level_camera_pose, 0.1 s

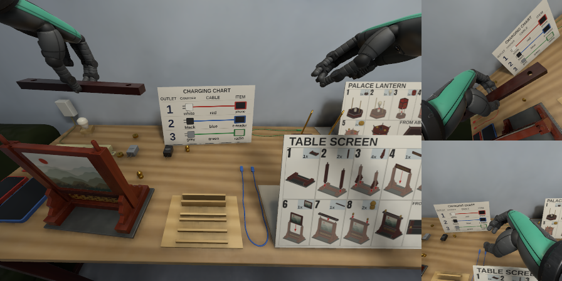R 236 95 327, -62 77 16, 25 -1 97, 28, tips 15 25 125, 24 68 126, 6 68 125, -10 41 66, -22 39 59. L -274 106 327, -5 100 0, -7 -1 -100, 20, tips 16 -28 124, 25 -63 125, 7 -63 125, -10 -43 56, -22 -42 51. Base. Head 0 30. Camera 1276, 0 63 78, 100 0 0
R559524332438577516525499597028t500500500i500500500m500500500r500500500l500500500 L431527332495600500493499400020t500500500i500500500m500500500r500500500l500500500 B500500500 E500500

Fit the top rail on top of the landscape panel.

R559524332438577516525499597029 L431527332495600500493499400006t502477491i498511497m499512495 B488550500
